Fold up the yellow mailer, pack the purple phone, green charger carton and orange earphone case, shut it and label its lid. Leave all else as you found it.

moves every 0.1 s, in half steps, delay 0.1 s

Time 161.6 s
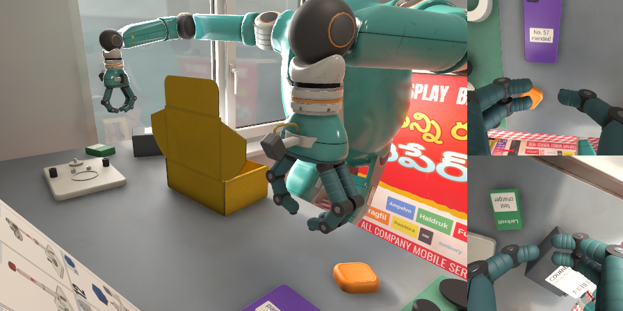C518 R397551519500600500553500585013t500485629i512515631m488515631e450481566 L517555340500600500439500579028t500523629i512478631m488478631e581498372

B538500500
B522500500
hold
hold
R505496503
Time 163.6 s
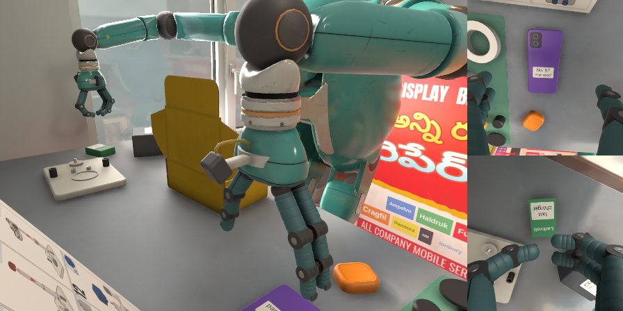C518 R387551509500600500553500585013t500485629i512515631m488515631e442480559 L507555331500600500439500579126t500575645i512426646m488427647e573498365

Rt500480514i500520514m500520514
Rt500461517i500542517m500542517
Rt500449510i500549510m500549510
Ri500534502
Rt500479498i500518498m500518498
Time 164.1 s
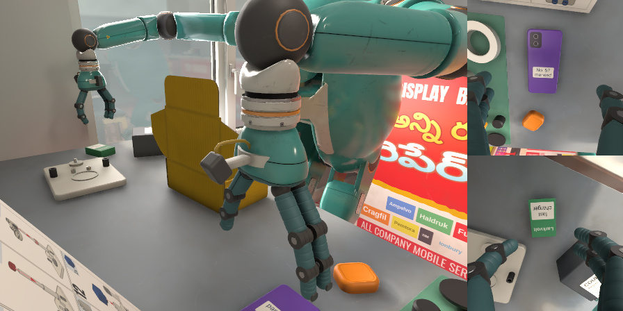C518 R387551509500600500553500585104t500439648i512560649m488560649e442480559 L507555331500600500439500579126t500575645i512426646m488426647e573498365

Rt500492498i500510498m500510498
Ri500506499
hold
Rt500499500m500501500 L500504500t500497500i500503500m500503500
L501536498t500489500i500511500m500511500
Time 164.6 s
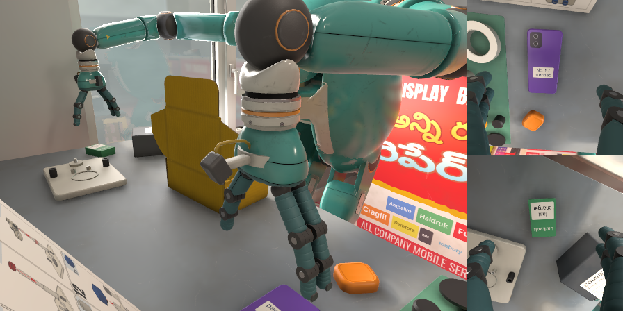C518 R387551509500600500553500585126t500425645i512574646m488574646e442480559 L507555331500600500439500579126t500575645i512426646m488426647e573498365

L504580498t500488500i500512500m500512500
L504602498t500489500i500511500m500511500
L501596498t500492500i500504500m500509500
L500574500t500494500i500505500m500504500
L500548500i500504500m500504500
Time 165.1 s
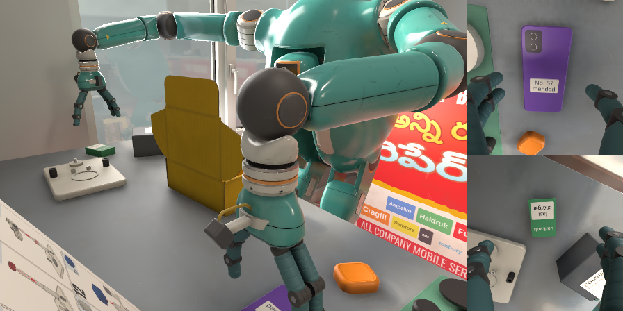C518 R387551509500600500553500585126t500425646i512574646m488574647e442480559 L508576330500600500439500579100t500559646i512440647m488443647e571508368

L500532500t500501500i500504500
L502524501t500500499
L500514500t500501500
L500512500t500495500i500505500m500505500
Lt500491501i500509501m500509501
